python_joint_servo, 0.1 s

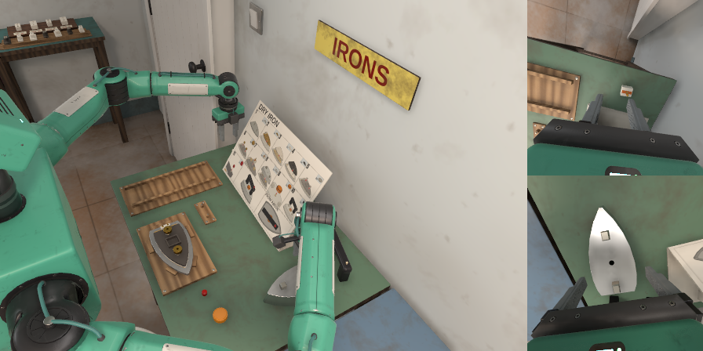R joints 81 40 -81 92 -97 93 58, 637 -218 71, 1 0 -100, 12 99 0, 110. L joints 93 45 -98 66 95 -86 -66, 722 402 89, -1 0 -100, 100 5 -1, 45. Torso joints 580. Base. Camera 201 -642 936, 41 62 -67, 85 -52 4
right.servo_j([1.406, 0.706, -1.414, 1.612, -1.701, 1.615, 1.016])
right.gripper.move(0.110)
left.servo_j([1.631, 0.780, -1.719, 1.158, 1.657, -1.499, -1.145])
left.gripper.move(0.045)
torso.move(0.580)
base.move(0.000, 0.000, 0.000)

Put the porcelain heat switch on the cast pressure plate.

right.servo_j([1.406, 0.707, -1.414, 1.614, -1.700, 1.615, 1.017])
left.servo_j([1.587, 0.711, -1.711, 1.032, 1.644, -1.467, -1.158])
